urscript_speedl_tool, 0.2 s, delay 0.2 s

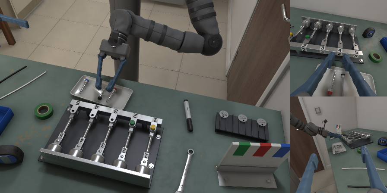R -478 579 774, 87 8 -48, -48 2 -87, 124. L -115 638 572, -23 49 -84, -96 0 26, 21. Camera 738, 3 77 64, 100 -4 0

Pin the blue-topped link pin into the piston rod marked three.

speedl(in_tool([0.000, 0.000, 0.000, 0.00, 0.00, 0.00]), a=5) # right
rq_move(0) # right
speedl(in_tool([-0.130, 0.173, -0.060, -0.03, -0.29, 0.02]), a=5) # left
rq_move(212) # left
